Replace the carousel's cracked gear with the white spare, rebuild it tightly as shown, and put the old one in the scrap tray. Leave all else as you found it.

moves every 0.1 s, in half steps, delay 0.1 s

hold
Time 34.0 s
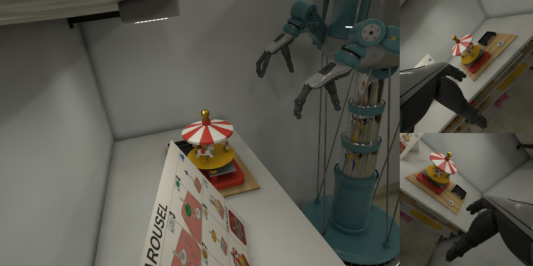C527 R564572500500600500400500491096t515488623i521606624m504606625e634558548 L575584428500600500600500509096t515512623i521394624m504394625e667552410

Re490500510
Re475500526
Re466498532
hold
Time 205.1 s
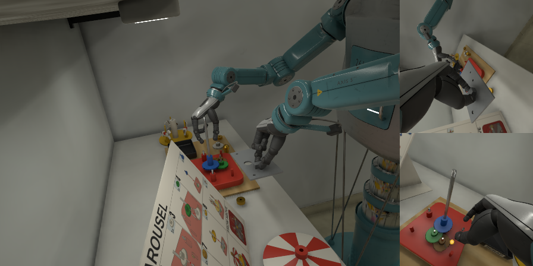C527 R493608448509592461403500477018t515523625i515570625m507544574e571577513 L526600389463593492520500402003t515466624i516441625m506455563e580524312

R497500477 L513552481
L506532491
L501514499
hold
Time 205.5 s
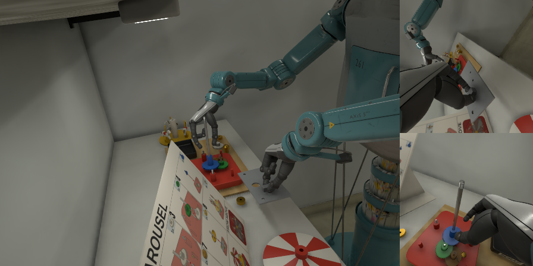C527 R492608441510588454402500479018t515523625i515570625m507544574e571578509 L529612384463593492520500402003t515466624i516441625m506455563e582532310

hold
L500500500
R500502500
R500512494
R503526486500502500500
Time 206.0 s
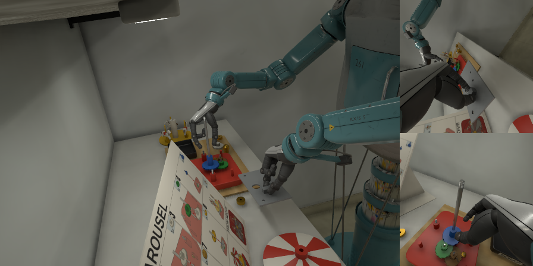C527 R492608441510588454402500479018t515523625i515570625m507544574e571578509 L529612384463593492520500402003t515466624i516441625m506455563e582532310

R504534482
R505536480
R504532484
R503524489
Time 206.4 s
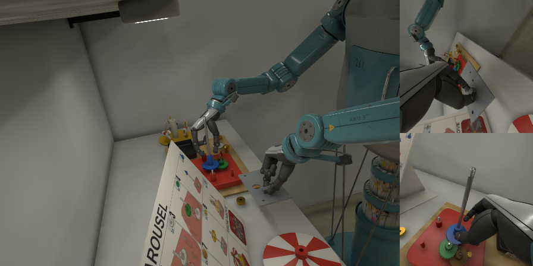C527 R493614438510588454402500480018t515523625i515570625m507544574e572580506 L529613384463593492520500402003t515466624i516441625m506455563e582532310

R501514493
hold
hold
hold
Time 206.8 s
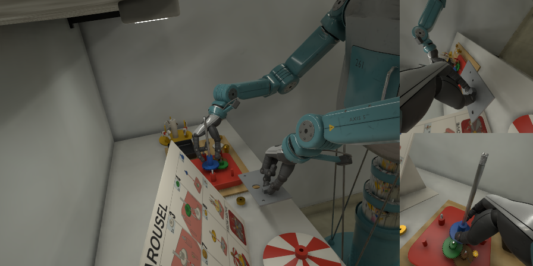C527 R493618436510588454402500480018t515523625i515570625m507544574e572581505 L529612384463593492520500402003t515466624i516441625m506455563e582532310

hold
hold
hold
R499498501
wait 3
Rt500508499i500495500
R501502499t500513499i500490500
Ri501489500 Lt501495499i501508497
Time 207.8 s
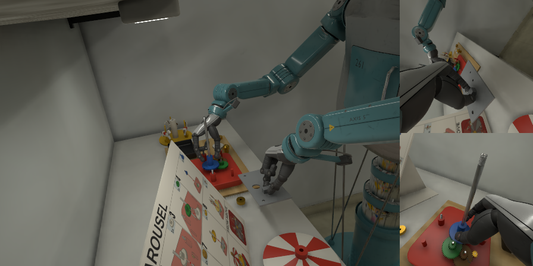C527 R493617437510588454402500480017t515525625i515569625m507544574e572581505 L529612384463593492520500402003t515466624i516441625m506455563e582532310

Rt500502500i500498500
Rt501503498i501497498m500500498
Rt501508497i501493497m500500497
Ri501492497m500500497
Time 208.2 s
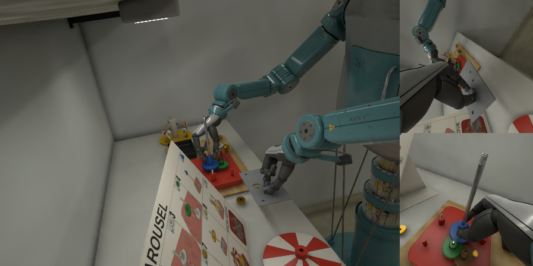C527 R493618436509588454402500480007t515531624i515564625m507544574e572581505 L529612384463593492520500402003t515467624i516442625m506455563e582532310

Rt501509498i501492498m500500497
Rm500500497
Rm500500497
R500492500m500500497
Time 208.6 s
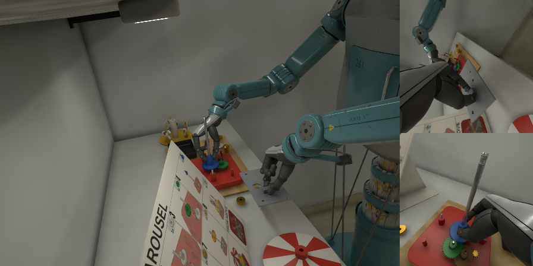C527 R493618436510588454402500480006t515532624i515563625m507544570e572581505 L529612384463593492520500402003t515467624i516442625m506455563e582532310

R500480500m500500497
R499460499
R500440500t501509498i502491498m500500497
R500422500
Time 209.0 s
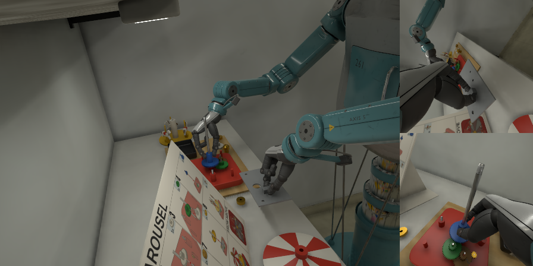C527 R493613436509588454402500480006t515533624i515563625m507544567e572581505 L529612384463593492520500402003t515467624i516442625m506455563e582532310

R500408500m500500497
R499400499 Lt502493498i501506498
R499398499
R499402499
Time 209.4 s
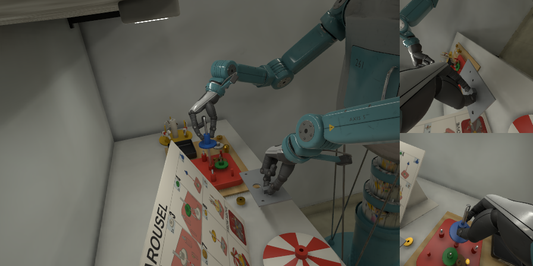C527 R493595437509588454402500480006t515532624i516562625m507544563e567575507 L529612384463593492520500402003t515467624i516442625m506455563e582532310

R500410500t501510497i500492497m500501499
R500422500
R499436499
R499452513500502500500t501508498i501493498
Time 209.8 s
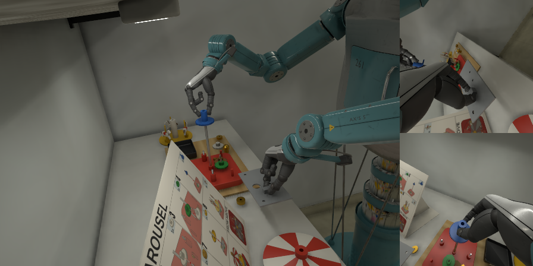C527 R493576437509588454402500480006t515533624i515562625m507545562e561568506 L529612384463593492520500402003t516466624i516442625m506455563e582532310

R499466541500506500500t501504499i501496499m500500501
R499482572500510500500t500503499i500497499m500500502
R497500595500514500500m500499503e525502563
R497520603500516500500e536508569
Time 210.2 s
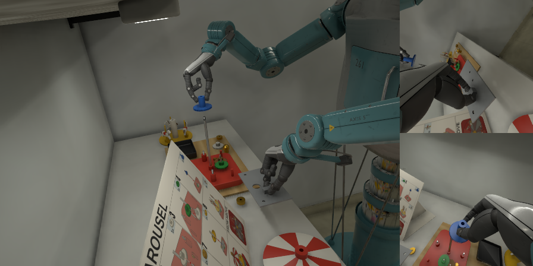C527 R493568444507588454401500484007t516532624i515563625m507545563e561565511 L529613384463593492520500402003t516466624i516442625m506455563e582532310

R496538602500516500500m500500502
R498552593500516500500
R500566586500518500500
R500574581500518500500
